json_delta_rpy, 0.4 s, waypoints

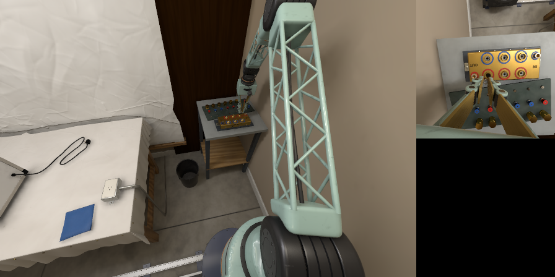R 916 -253 96, 3 -1 -100, 20 98 0, 14. Camera 55 194 859, 63 -13 -77, -20 -98 0

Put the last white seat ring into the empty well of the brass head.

{"arm": {"position": {"x": -14.9, "y": 9.1, "z": -11.8}, "rotation": {"roll": 0.5, "pitch": 1.2, "yaw": 0.0}, "grip": 0.06}}
